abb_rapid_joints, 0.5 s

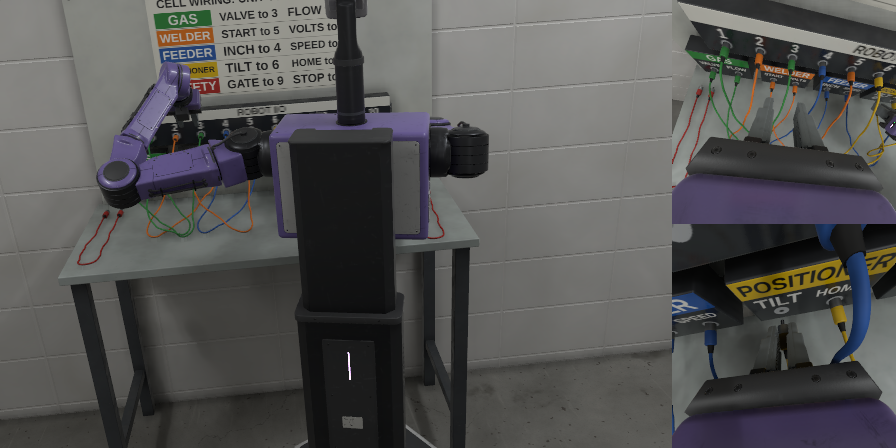R joints 80 -10 92 69 13 86 47, 583 190 913, 68 16 -71, 23 -97 0, 15. L joints 108 119 104 131 57 93 -3, 388 503 1107, 69 16 -71, 23 -97 0, 30. Torso joints 702. Base. Camera -1446 -211 1628, 90 16 -41, 15 -99 -6
T_ROB_R: MoveAbsJ [80.1,-10.0,91.6,68.6,12.8,85.9,47.2], vmax, fine, tool0;
T_ROB_R: g_MoveTo 14.6;
T_ROB_L: MoveAbsJ [108.5,119.2,104.4,131.2,56.6,93.3,-3.2], vmax, fine, tool0;
T_ROB_L: g_MoveTo 30.2;
Set_torso [701.9];
Set_base [0.0,0.0,0.0];

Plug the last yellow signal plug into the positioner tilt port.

T_ROB_R: MoveAbsJ [79.7,-10.3,91.7,67.3,12.9,84.7,47.0], vmax, fine, tool0;
T_ROB_R: g_MoveTo 0.2;
Set_base [0.1,0.0,0.0];
